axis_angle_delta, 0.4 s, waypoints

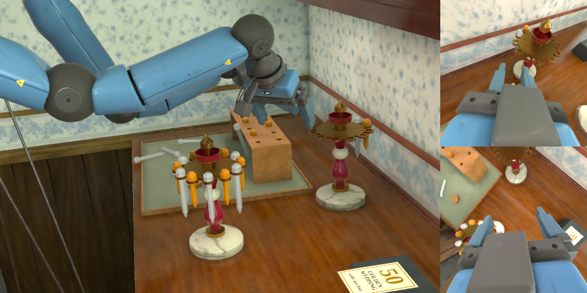R 615 254 301, 8 54 -84, 99 -14 0, 94. L 556 580 224, 87 -3 -49, -7 -99 -7, 36. Base. Camera 897 -709 637, -38 85 -36, 92 38 -8

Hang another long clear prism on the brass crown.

left position: -14.0 2.3 -2.4; rotation: 0.23 0.93 -0.29 24.5
base: 0.0 0.0 0.0
